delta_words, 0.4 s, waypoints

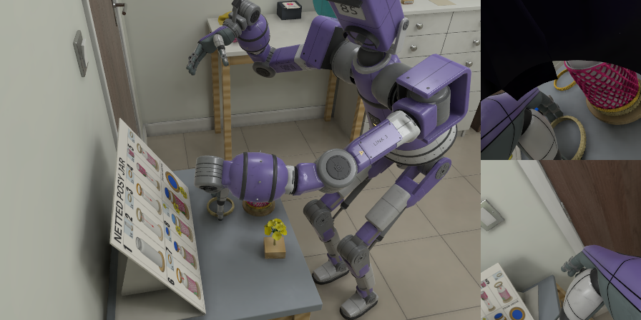R -101 526 1168, -8 51 -86, -95 23 22, 96, tips 15 -12 123, 21 106 124, 4 106 125, -13 107 122. L -56 794 843, -1 100 0, -3 0 -100, 75, tips 15 -2 125, 21 -91 126, 4 -93 125, -12 -92 122. Camera 1588, 0 60 80, 100 0 0

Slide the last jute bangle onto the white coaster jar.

R right 0 L down 1 near 1 tipaway 0 close 6t500497500i500503500m500503500r500506500
